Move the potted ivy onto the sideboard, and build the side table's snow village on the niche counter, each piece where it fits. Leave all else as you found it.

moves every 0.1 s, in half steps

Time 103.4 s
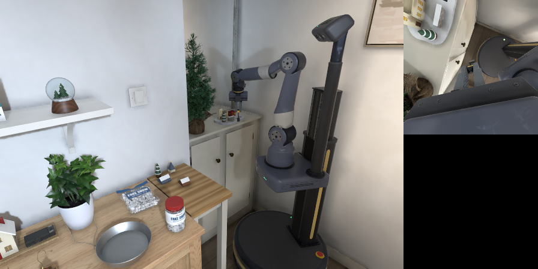C522 R552602612507598519598497479015e604522540

R533478607502538499500
R525482608502538499500
R513486610502538499500
R502492614503540501500
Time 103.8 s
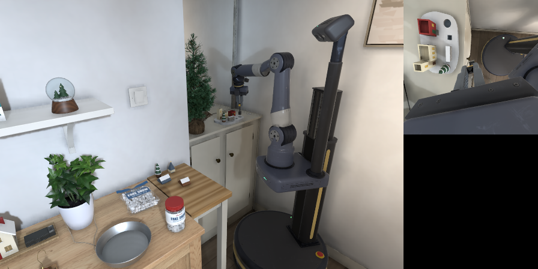C522 R558598638513598516586497449015e594523554

R497502611505538502500
R495514606505536502500
R498530596503532501500
R499544581503528501500
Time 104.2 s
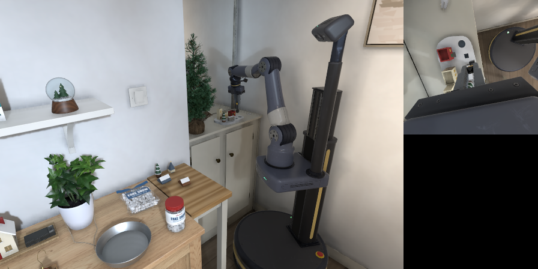C522 R558603660515598514569499428015e586529574

R502546552504518501500
R499538522504508501500
R500522506
hold
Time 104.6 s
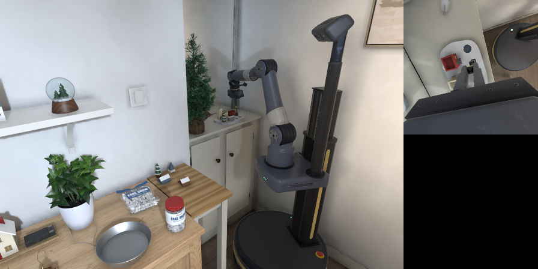C522 R558610665516598515565501424015e583533581

hold
R499500498
hold
hold
R499498496
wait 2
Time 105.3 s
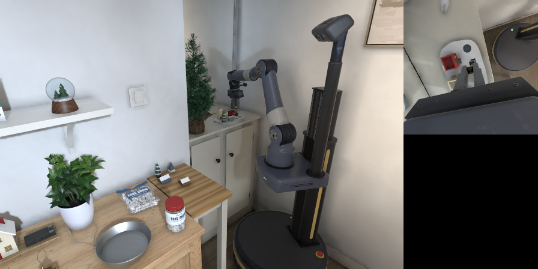C522 R558610665516598515565501424015e583533581

hold
R501512497
R501522497
R501524497501498502500
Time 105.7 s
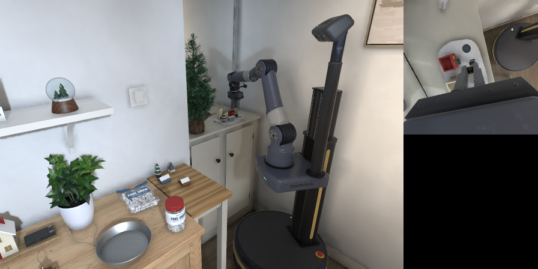C522 R558613665516598515565501424015e583533581

R499520498
R499518498
R500516500
hold
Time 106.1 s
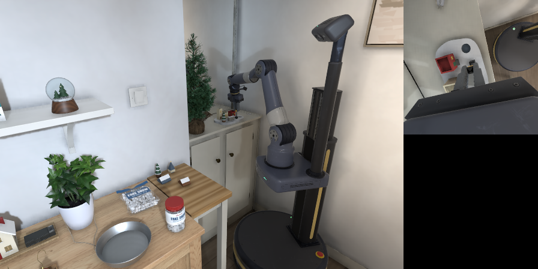C522 R558617665515598515566502424015e583533582

R501502497
hold
hold
R500500500500500500510
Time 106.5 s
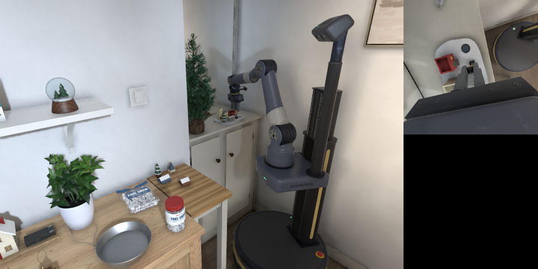C522 R558617664515598515565502424015e583533582

hold
hold
hold
R499494498
